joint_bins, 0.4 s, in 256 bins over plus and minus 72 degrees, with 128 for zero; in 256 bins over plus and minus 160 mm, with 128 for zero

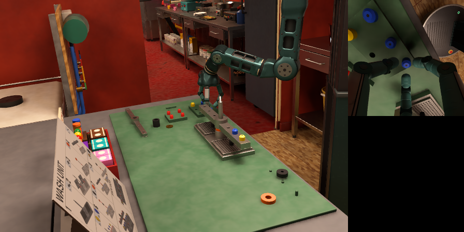R joints 12 -3 111 -15 -70 -157, 407 -98 934, 0 0 -100, -82 57 0, 30, tips 0 -23 152, 20 11 152, -20 11 152. Torso joints 829. Base. Camera 184 1394 1487, 24 -90 -37, -97 -22 -9

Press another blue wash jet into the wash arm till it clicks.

128 128 125 127 131 129 29 128 130 128 126 127 128 130 127 128 128 128 128 128
